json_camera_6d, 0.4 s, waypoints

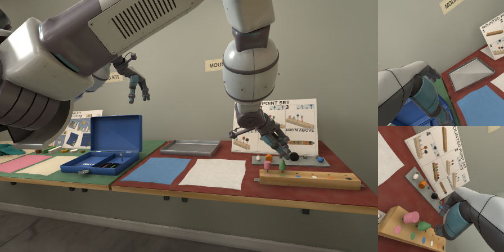R 375 100 782, 62 78 -2, 46 -35 82, 14, tips 22 34 153, 23 83 155, 8 54 92. L -249 -137 1022, 10 97 21, -32 23 -92, 119, tips 22 14 152, 30 -130 154, 6 -130 154. Base. Camera 412, -9 -97 -21
{"right": {"position": [0.375, 0.100, 0.782], "rotation": [-0.635, 0.512, 0.579, 0.462, -0.349, 0.815], "gripper": 0.014, "thumb": [0.022, 0.034, 0.153], "index": [0.023, 0.083, 0.155], "middle": [0.008, 0.054, 0.092]}, "left": {"position": [-0.249, -0.137, 1.022], "rotation": [0.942, -0.023, -0.334, -0.320, 0.229, -0.919], "gripper": 0.119, "thumb": [0.022, 0.014, 0.152], "index": [0.030, -0.130, 0.154], "middle": [0.006, -0.130, 0.154]}, "base": [0.000, 0.000, 0.000]}

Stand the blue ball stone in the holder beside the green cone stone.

{"right": {"position": [0.429, 0.092, 0.795], "rotation": [-0.529, 0.084, 0.844, 0.726, -0.471, 0.502], "gripper": 0.014, "thumb": [0.022, 0.034, 0.153], "index": [0.023, 0.083, 0.155], "middle": [0.008, 0.054, 0.092]}, "left": {"position": [-0.248, -0.137, 1.022], "rotation": [0.942, -0.019, -0.334, -0.321, 0.230, -0.919], "gripper": 0.119, "thumb": [0.022, 0.014, 0.152], "index": [0.030, -0.130, 0.154], "middle": [0.006, -0.130, 0.154]}, "base": [0.000, 0.000, 0.000]}
